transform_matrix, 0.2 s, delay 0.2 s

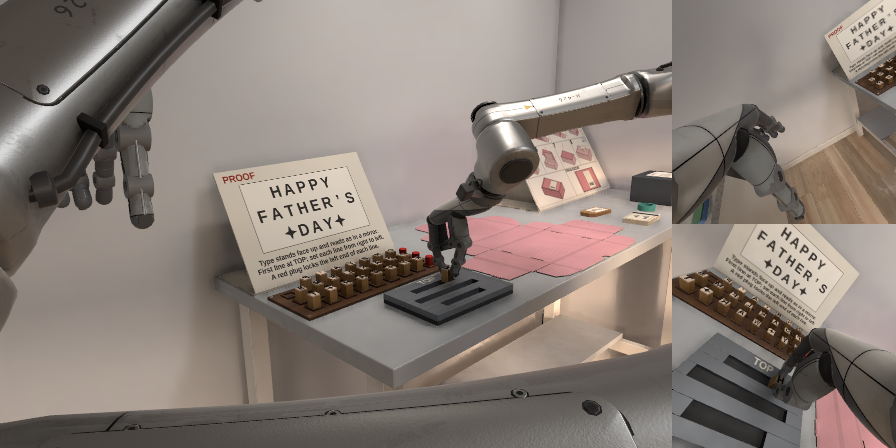R 671 -248 44, -1 -1 -100, 99 -17 0, 2, tips 17 39 134, 19 65 135, 7 49 67, -12 46 60. L 584 335 280, 0 0 -100, -100 0 0, 104, tips 9 10 133, 25 -112 135, 6 -113 135, -11 -113 131. Base. Camera 142 495 364, 72 -65 -25, -68 -73 -5
right matrix: 0.169 0.986 -0.005 0.671 0.985 -0.169 -0.015 -0.248 -0.015 -0.003 -1.000 0.044; gripper: 0.002; thumb: 0.017 0.039 0.134; index: 0.019 0.065 0.135; middle: 0.007 0.049 0.067; ring: -0.012 0.046 0.060
left matrix: 0.001 -1.000 -0.002 0.584 -1.000 -0.001 -0.001 0.335 0.001 0.002 -1.000 0.280; gripper: 0.104; thumb: 0.009 0.010 0.133; index: 0.025 -0.112 0.135; middle: 0.006 -0.113 0.135; ring: -0.011 -0.113 0.131
base: 0.000 0.000 0.000

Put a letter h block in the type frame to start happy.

right matrix: 0.169 0.985 0.013 0.669 0.985 -0.169 -0.016 -0.250 -0.013 0.016 -1.000 0.039; gripper: 0.000; thumb: 0.017 0.038 0.134; index: 0.018 0.066 0.135; middle: 0.007 0.048 0.068
left matrix: 0.001 -1.000 -0.003 0.585 -1.000 -0.001 -0.001 0.335 0.001 0.003 -1.000 0.280
